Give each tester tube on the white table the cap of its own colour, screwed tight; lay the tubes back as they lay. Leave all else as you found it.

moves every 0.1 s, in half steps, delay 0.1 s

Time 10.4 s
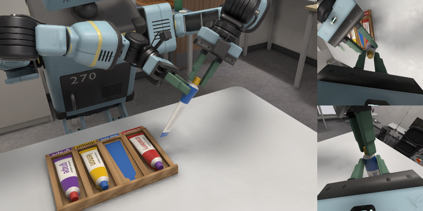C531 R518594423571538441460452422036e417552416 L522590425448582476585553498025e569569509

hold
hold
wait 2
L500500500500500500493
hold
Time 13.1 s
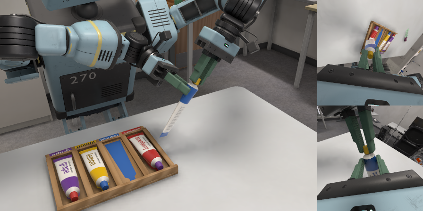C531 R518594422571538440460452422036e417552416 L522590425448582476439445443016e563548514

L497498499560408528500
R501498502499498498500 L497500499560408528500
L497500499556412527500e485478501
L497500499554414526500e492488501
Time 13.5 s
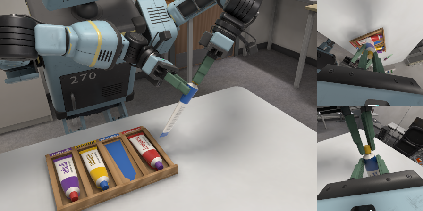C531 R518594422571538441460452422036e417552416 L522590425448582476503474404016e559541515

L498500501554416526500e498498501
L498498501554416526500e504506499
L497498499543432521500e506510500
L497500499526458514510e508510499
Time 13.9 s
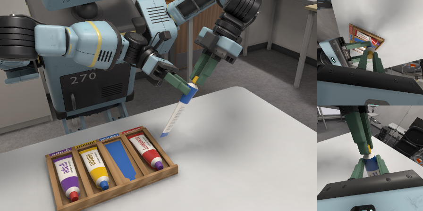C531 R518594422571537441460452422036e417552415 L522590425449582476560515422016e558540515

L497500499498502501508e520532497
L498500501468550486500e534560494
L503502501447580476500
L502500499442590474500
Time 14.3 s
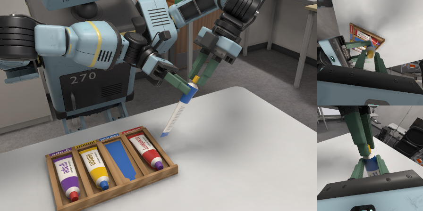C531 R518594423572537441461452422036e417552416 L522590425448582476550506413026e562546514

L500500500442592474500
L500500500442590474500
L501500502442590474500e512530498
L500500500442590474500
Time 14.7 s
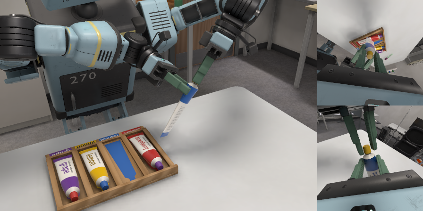C531 R518594422572537441461452422036e417552416 L522590425448582476483463409024e565553513

L500500500442590474500
L500500500442590474500
L500500500442592474500
L500500500442592474500e506526494
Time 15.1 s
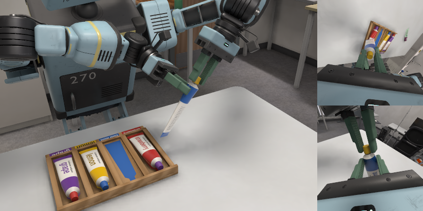C531 R518594422572537441461452422036e417552416 L522590425448582476427443462024e567558512

L500500500442590474500
L501500502445586475500
L498498501445586475500
L500500500442588474500
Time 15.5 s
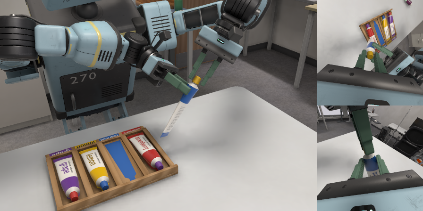C531 R518594422572537441461452422036e417552415 L522590425448582476417458537024e568563511

L500502500442590474500
L500500500442590474500
L500500500442592474500
L498500501442590474500
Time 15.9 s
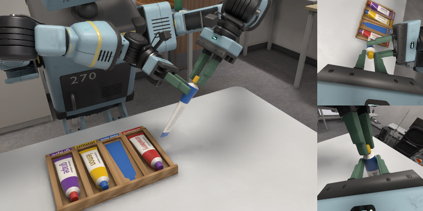C531 R518594422572537441461452422036e417552415 L522590425448582476458500591024e569566510

L500500500452574477500e502520495
L500500500468548486500
L500500500497506499486
L500500500530454513500
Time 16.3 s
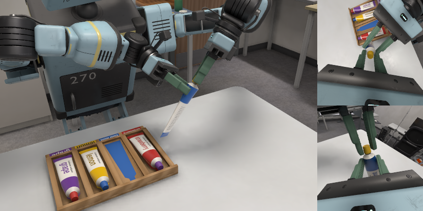C531 R518594422572537441461452422036e417552415 L522590425448582476504530595022e569570509

L500498500550420523500
L500498500558410526500e498482507
L500498500558410526500
L500500500558410526500
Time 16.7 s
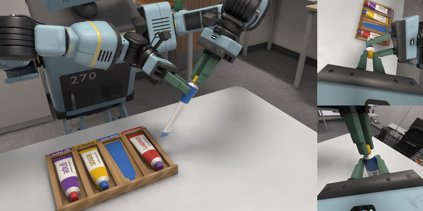C531 R518594422572537441460452422036e417552415 L522589425448582476449492586017e569566510

L500500500558410526500e497484503
L500498500558410526500
L500498500560408526500
L500498500560410526500
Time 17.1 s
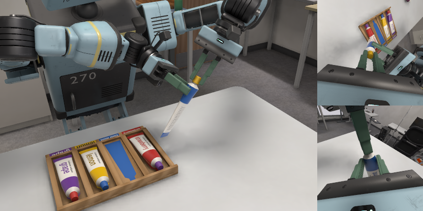C531 R518594422572537441460452422036e417552415 L522590425448582476415454525017e568563511

L499498498558410526500
L499498498558410526500e495482504
L500498500558410526500
L500498500558410526500
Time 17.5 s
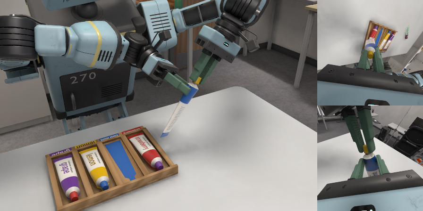C531 R518594422571537441460452422036e417552415 L522589425448582476435444449017e567558512

L500500500558410526500
L500498500558410526500
L500498500558410526500
L499498498558410526500e490478501
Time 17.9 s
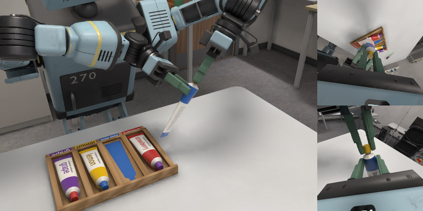C531 R518594422571538441460452422036e417552416 L522589425448582476496469405017e565552514

L500498500560410528500
L500498500559410528500
L500498500548424523500e490480501
L498498501532452514500e497498499
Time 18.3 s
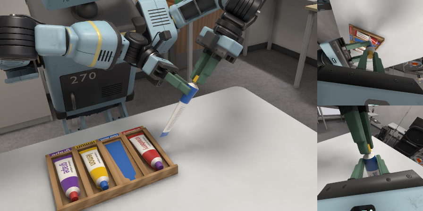C531 R518594422571538441460452422036e417552416 L522589425448582476558514420017e562547515

L500500500515476507500
L499500498
L500498500501498502500
hold
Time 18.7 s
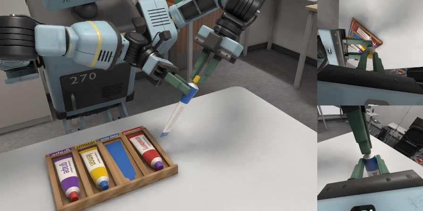C531 R518594422571538441460452422036e417552416 L522589425448582476570524433017e562546515

hold
L500500500477538489510
L500500500452576479508e514530493
L500500500443590476500
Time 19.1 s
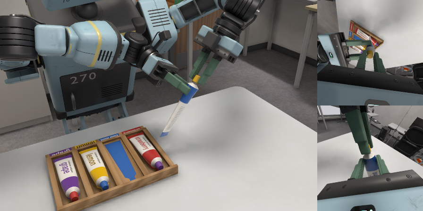C531 R518594423572537441461452422036e417552416 L522589425449582476558512419027e562547515

L500500500442590474500
L501500502442590474500
L498500501442592474500
L500502500442592474500
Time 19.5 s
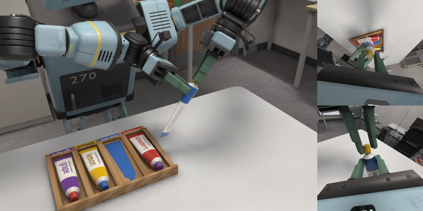C531 R518594423572537441461452422036e417552416 L522589425448582476493468406025e565553514

L500500500442590474500e508526493
L500500500442590474500
L501500502442590474500
L500500500442590474500
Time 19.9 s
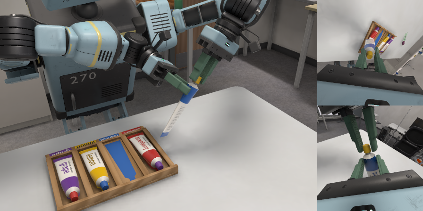C531 R518594422572537441461452422036e417552416 L522589425448582476433444452025e567558512

L500500500442592474500e506528494
L500500500442592474500
L500500500442590474500
L500500500440590474500
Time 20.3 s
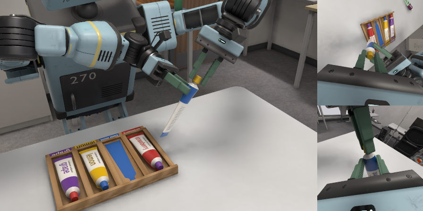C531 R518594422572537441461452422036e417552415 L522589425448582476416455529025e568563511

L499500503440590474500
L501500502441590472500e503524490
L500500500441590472500
L499502498442590474500
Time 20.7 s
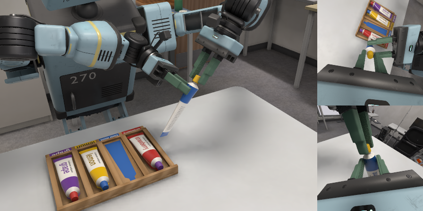C531 R518594423572537441461452422036e417552416 L522589425448582476451495587025e569567510

L500500500442592474500
L500500500442592474500
L498500501442590474500e501520491
L500500500442590474500
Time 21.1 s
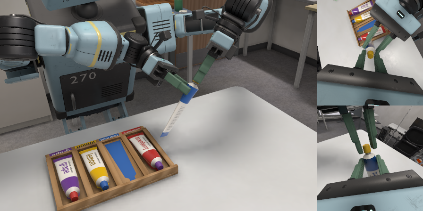C531 R518594422572537441461452422036e417552416 L522589425448582476519538591025e569571508

L500500500440590474500
L500502500440590474500
L501500502445586475500e499520490
L500498500459564480500e501504496
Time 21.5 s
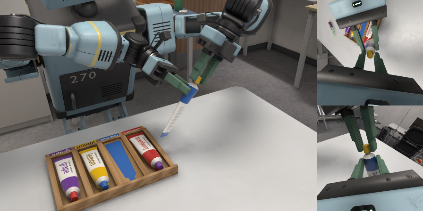C531 R518594422572537441461452422036e417552416 L522589425448582476573557537025e569574507

L500500500480530490485e502488506
Re501496502 L498496501513478506500e501466515
L498498501543432521500
L500500500558410526500
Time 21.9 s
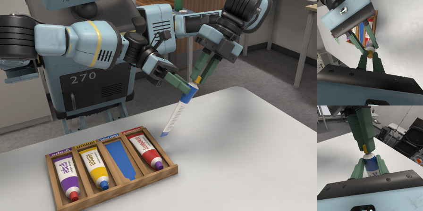C531 R518594422572537441461452422036e417552416 L522589425448582476576557530016e569572508

L500500500560408528500
L500498500560408528493
L498498501560408528500e498484507
L498498501560408526500
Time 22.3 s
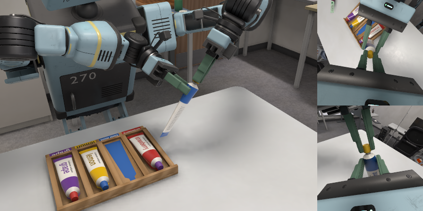C531 R518594422572537441460452422036e417552416 L522589425448582476523540589016e569567510

L498500501558408526500
L497498499558410526500
L497498499558410526500e497492499
L499498498558410526500
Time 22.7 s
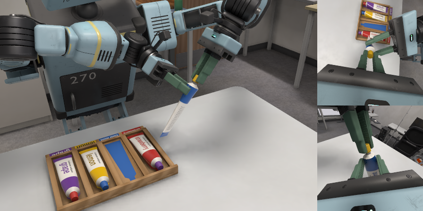C531 R518594422571537441460452422036e417552415 L522589425448582476455498589016e568563511

L500500500559408528500
L500500500559408528500
L499498498558408526500
L499498498558408526500e494482502
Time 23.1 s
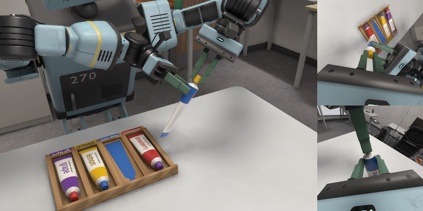C531 R518594422571537441460452422036e417552416 L522589425448582476416456533016e567559512

L499498498559406528500
L499498498559406528500
L500498500560408526500
L499498498558408526500
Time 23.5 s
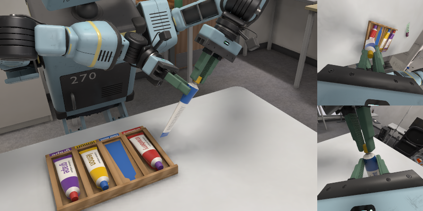C531 R518594422571537441460452422036e417552416 L522589425448582476432444454016e566555513

L499498498558408526500
L502498499559408528500
L502496499559406528500
L502496499560406526500e489476504
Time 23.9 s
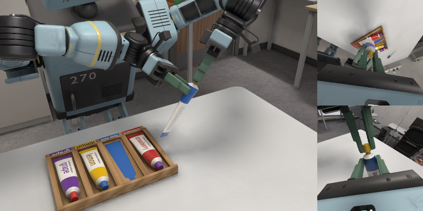C531 R518594422572537441460452422036e417552416 L523589425448582476492468406016e563549514

L500496500560408526500
L502496499559408528500
L503496501556412527500
L500496500538442517500
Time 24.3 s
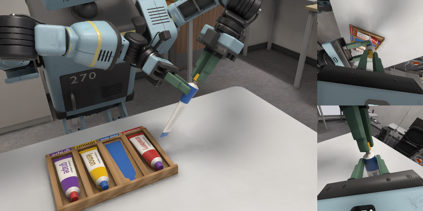C531 R518594422572537441460452422036e417552416 L523588425448582476557513419016e560543515

L500498500515476505500
hold
hold
L506490504e506508504
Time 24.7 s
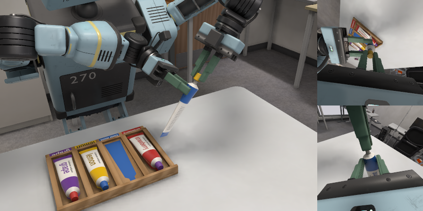C531 R518594423572537441461452422036e417552416 L523588425448582476570525433016e559540515

L514478510e511514507
L532470519501502496500e515518512
R497498499501502502500 L545474531502506489500e512512517
R490502489510508505500 L552504541507508478500e507504521
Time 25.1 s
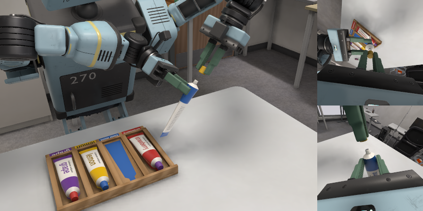C531 R518594422572538441461452422036e417552416 L528583428450583477570523432016e561542517

R479504478520516508500 L552540545511510471500
R472506468525520510500 L546572541512512466500
R469506466527522512500 L540590535512512466500
R469508466530522513500 L533600527512512466500
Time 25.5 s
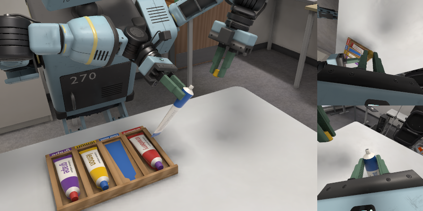C531 R514595417562551440454461420036e415552414 L538593437467594486568514428016e562543521

R468512469530522513500 L524604521510510469500
R465514468530522513500 L520606516509510471500
R463516468529524511500 L519606512510510473500e503516473
R462520469527524512500 L517604511509508476500
